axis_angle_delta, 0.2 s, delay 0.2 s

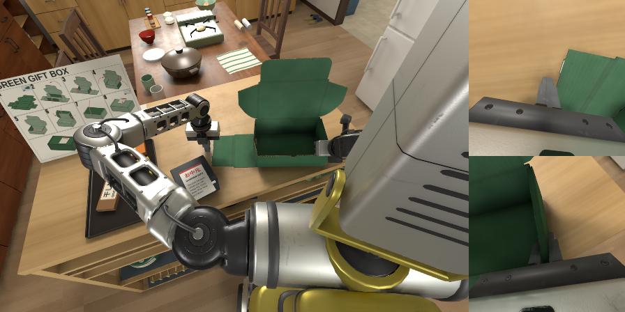R 438 -99 34, 57 3 -82, 5 -100 0, 9. L 450 320 12, 0 0 -100, 5 -100 0, 0. Base. Camera -43 149 662, 58 8 -81, 7 -100 -5

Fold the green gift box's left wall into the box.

right position: 0.0 0.0 -0.1; rotation: 0.88 -0.43 0.19 0.1; gripper: 0.0
left position: 0.0 -1.4 -0.2; rotation: -0.90 -0.06 0.44 0.3
base: 0.0 0.0 0.0
